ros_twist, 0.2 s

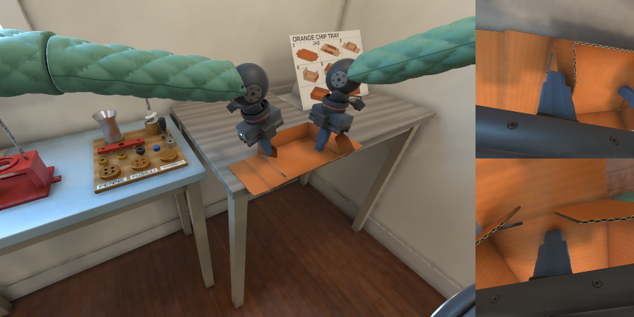R 571 -472 14, 0 8 -100, -99 -14 -1, 0. L 577 -290 38, 6 -34 -94, 17 -93 34, 0. Base. Camera 140 -34 383, 75 -29 -60, -36 -93 0

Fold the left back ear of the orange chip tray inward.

right_twist: {linear: {x: 0.001, y: -0.001, z: -0.003}, angular: {x: 0.00, y: 0.00, z: 0.00}}
right_gripper: {position: 0.000}
left_twist: {linear: {x: 0.061, y: -0.105, z: -0.004}, angular: {x: 0.00, y: 0.00, z: 0.00}}
left_gripper: {position: 0.000}
cmd_vel: {linear: {x: 0.000, y: 0.000}, angular: {z: 0.00}}
